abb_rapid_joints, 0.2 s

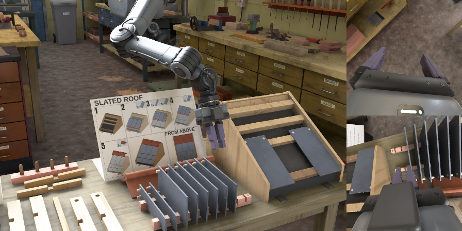R joints -51 26 70 85 -54 -39 96, -11 -790 171, 4 -43 -90, -100 -1 -4, 16. L joints -3 74 -38 102 -15 -2 -146, 427 382 140, 55 -38 -74, -75 -61 -25, 94. Torso joints 543. Base. Camera -597 -1732 671, 39 85 -35, 91 -41 1
T_ROB_R: MoveAbsJ [-50.7,25.5,70.1,85.1,-54.3,-39.4,96.3], vmax, fine, tool0;
T_ROB_R: g_MoveTo 15.8;
T_ROB_L: MoveAbsJ [-3.4,73.9,-38.3,101.6,-14.5,-1.7,-146.5], vmax, fine, tool0;
T_ROB_L: g_MoveTo 94.0;
Set_torso [543.5];
Set_base [0.0,0.0,0.0];

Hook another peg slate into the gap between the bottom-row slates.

T_ROB_R: MoveAbsJ [-50.7,22.9,65.7,83.6,-44.1,-39.1,88.6], vmax, fine, tool0;
T_ROB_L: MoveAbsJ [-3.3,73.7,-38.3,101.5,-14.6,-1.7,-146.6], vmax, fine, tool0;
Set_base [-0.1,0.0,0.0];
